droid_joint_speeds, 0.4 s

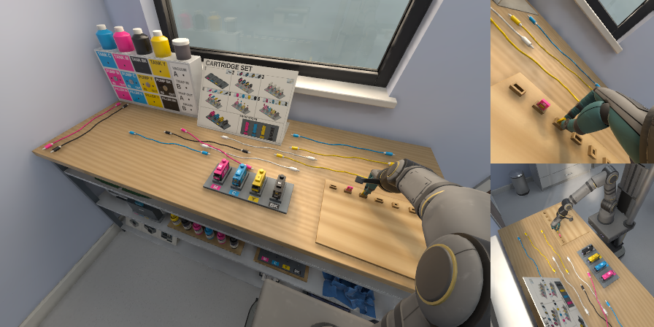R joints -14 6 -23 115 9 23 -10, 506 -49 43, 0 0 -100, 99 -11 0, 0, tips 13 32 105, 14 44 106, 6 36 62. Torso joints 380. Base. Camera 15 188 553, 65 25 -72, 36 -93 0

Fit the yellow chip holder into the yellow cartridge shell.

[-0.02, -0.04, -0.01, -0.03, -0.06, 0.07, 0.06, 1.00, 0.000, 0.013, -0.004, 0.002, -0.010, -0.006, 0.000, 0.000, -0.009, 0.000, 0.000, 0.000, 0.000]
